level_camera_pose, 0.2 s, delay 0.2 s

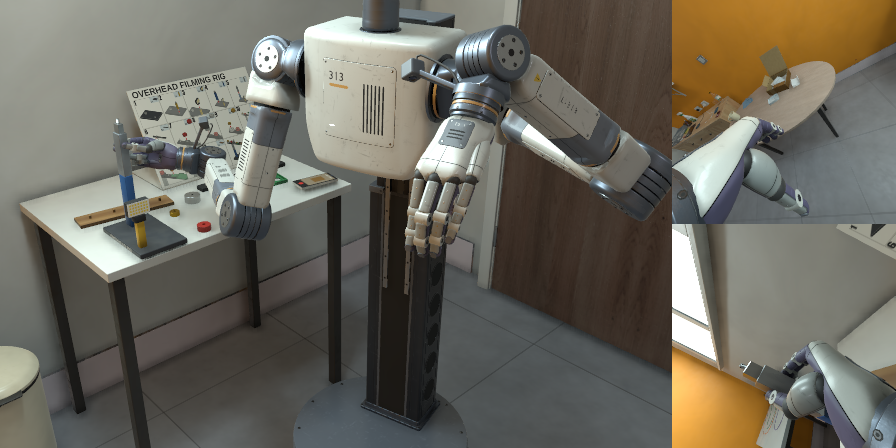R -527 613 1660, -69 -25 -67, -70 -1 72, 23, tips 24 27 124, 16 65 125, 5 65 125, -10 43 56, -22 42 50. L 126 407 815, 0 100 0, 53 0 84, 96, tips 15 12 123, 21 -106 124, 4 -106 125, -13 -107 122, -28 -104 102. Base. Camera 841, 0 45 90, 100 0 0
R368653665431475433430499572023t500500500i500500500m500500500r500500500l500500500 L531602454500600500553500584096t500500500i500500500m500500500r500500500l500500500 B500500500

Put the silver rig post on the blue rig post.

R368652665431475432430500571008t500547474i504475490m500476488
